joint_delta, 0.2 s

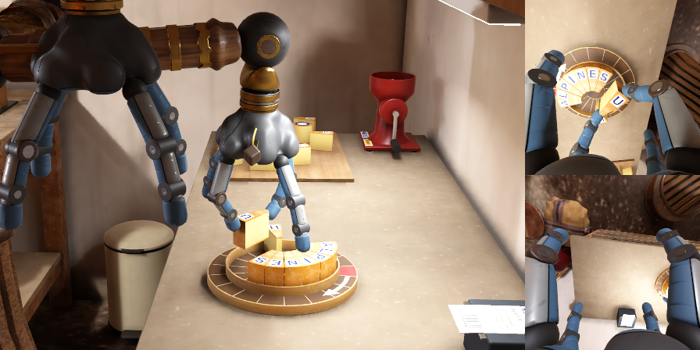R joints 38 107 -84 83 106 -98 -43, 757 -201 310, 0 0 -100, 0 100 0, 195, tips 0 -110 179, 109 0 179, 0 109 179, -109 0 179. L joints -57 89 86 108 -95 -95 30, 635 189 131, -8 3 -100, -16 -99 -1, 55, tips 0 37 179, 116 0 177, 0 -37 179, -115 0 177. Torso joints 266. Base. Camera 1370 -680 573, -60 73 -31, 77 64 1

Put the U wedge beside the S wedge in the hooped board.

R500500500501500500500500r500500500 L501496507497516506491485t500492497i500500500m500511496r500500500 B500500500
